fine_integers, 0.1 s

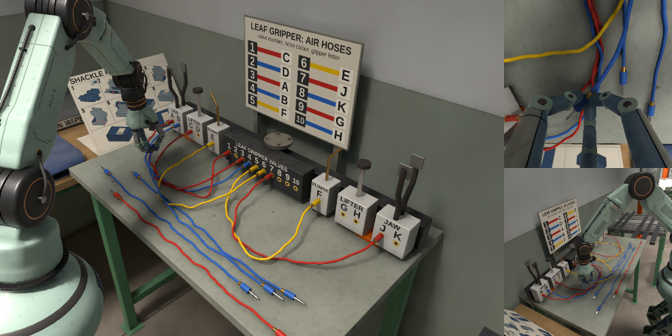R 438 282 83, 11 -5 -99, -76 63 -11, 7, tips 0 -16 146, 7 6 144, -5 6 143. Base. Camera -135 -771 752, 59 60 -54, 71 -70 0
43761,28161,8255,-13031,27700,-1386,654,0,-1632,14589,710,599,14388,-513,640,14253,0,0,0

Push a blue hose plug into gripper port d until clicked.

47873,28544,8250,-9152,29576,-1095,0,0,168,13689,-890,-502,13188,787,-460,13253,6,-2,1
